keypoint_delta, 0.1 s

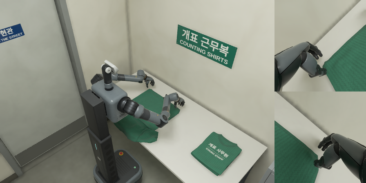R 345 1601 1617, -2 100 0, 72 2 69, 45, tips 17 16 123, 26 77 124, 6 78 124, -15 78 121. L 81 1582 1914, 0 100 -1, -85 0 -52, 45, tips 17 -16 124, 26 -78 125, 6 -78 124, -15 -78 121. Base. Camera 1668, -2 65 76, 100 4 0

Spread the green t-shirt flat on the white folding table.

R499507501499500503502501498t500501500i500500500m500500500r500499500 L507517508501501492498500512t500500500i499500500m500501500r500500500 B500500500
